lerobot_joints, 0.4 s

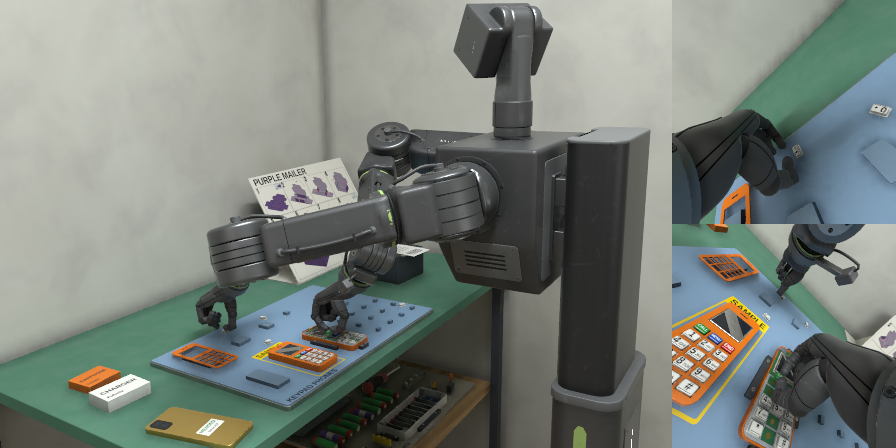R joints 98 -7 -120 112 53 -81 133, 378 94 31, 0 0 -100, 100 -5 0, 0, tips 15 31 91, 16 48 92, 5 36 59, -8 35 52, -18 33 47. L joints 77 42 -98 94 43 -58 72, 597 175 19, -1 0 -100, -100 -4 1, 5, tips 15 -26 91, 15 -52 92, 5 -36 62, -8 -34 55, -18 -33 50. Torso joints 730. Base. Camera -352 1107 545, 56 -80 -23, -82 -57 -3
{"right_j1.pos": 97.5, "right_j2.pos": -7.5, "right_j3.pos": -120.4, "right_j4.pos": 112.0, "right_j5.pos": 53.4, "right_j6.pos": -81.4, "right_j7.pos": 133.1, "right_grip.pos": 0, "right_thumb_x.pos": 14.7, "right_thumb_y.pos": 30.9, "right_thumb_z.pos": 90.6, "right_index_x.pos": 15.6, "right_index_y.pos": 47.8, "right_index_z.pos": 91.9, "right_middle_x.pos": 5.1, "right_middle_y.pos": 36.3, "right_middle_z.pos": 59.1, "right_ring_x.pos": -7.9, "right_ring_y.pos": 34.6, "right_ring_z.pos": 52.1, "right_little_x.pos": -18.0, "right_little_y.pos": 33.1, "right_little_z.pos": 46.7, "left_j1.pos": 77.1, "left_j2.pos": 41.6, "left_j3.pos": -97.7, "left_j4.pos": 93.7, "left_j5.pos": 42.9, "left_j6.pos": -57.9, "left_j7.pos": 71.6, "left_grip.pos": 7, "left_thumb_x.pos": 14.6, "left_thumb_y.pos": -26.3, "left_thumb_z.pos": 90.8, "left_index_x.pos": 15.1, "left_index_y.pos": -52.3, "left_index_z.pos": 92.1, "left_middle_x.pos": 4.9, "left_middle_y.pos": -36.2, "left_middle_z.pos": 62.2, "left_ring_x.pos": -8.0, "left_ring_y.pos": -33.6, "left_ring_z.pos": 55.1, "left_little_x.pos": -17.9, "left_little_y.pos": -32.6, "left_little_z.pos": 49.9, "t1.pos": 729.5, "forward.pos": 0.0, "left.pos": 0.0, "turn_left.pos": 0.0}

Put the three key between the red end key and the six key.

{"right_j1.pos": 97.9, "right_j2.pos": -8.9, "right_j3.pos": -120.8, "right_j4.pos": 111.1, "right_j5.pos": 54.7, "right_j6.pos": -81.0, "right_j7.pos": 134.3, "right_grip.pos": 0, "right_thumb_x.pos": 15.3, "right_thumb_y.pos": 32.3, "right_thumb_z.pos": 89.4, "right_index_x.pos": 15.9, "right_index_y.pos": 46.0, "right_index_z.pos": 90.9, "right_middle_x.pos": 5.0, "right_middle_y.pos": 36.3, "right_middle_z.pos": 59.0, "right_ring_x.pos": -7.9, "right_ring_y.pos": 34.6, "right_ring_z.pos": 52.0, "right_little_x.pos": -17.9, "right_little_y.pos": 33.1, "right_little_z.pos": 46.6, "left_j1.pos": 77.1, "left_j2.pos": 41.4, "left_j3.pos": -97.7, "left_j4.pos": 93.7, "left_j5.pos": 42.5, "left_j6.pos": -58.2, "left_j7.pos": 72.0, "left_grip.pos": 7, "left_thumb_x.pos": 14.6, "left_thumb_y.pos": -26.3, "left_thumb_z.pos": 90.8, "left_index_x.pos": 15.1, "left_index_y.pos": -52.1, "left_index_z.pos": 92.0, "left_middle_x.pos": 4.9, "left_middle_y.pos": -36.4, "left_middle_z.pos": 61.7, "left_ring_x.pos": -8.0, "left_ring_y.pos": -33.7, "left_ring_z.pos": 54.3, "left_little_x.pos": -17.3, "left_little_y.pos": -32.7, "left_little_z.pos": 49.4, "t1.pos": 728.5, "forward.pos": 0.0, "left.pos": 0.1, "turn_left.pos": 0.0}
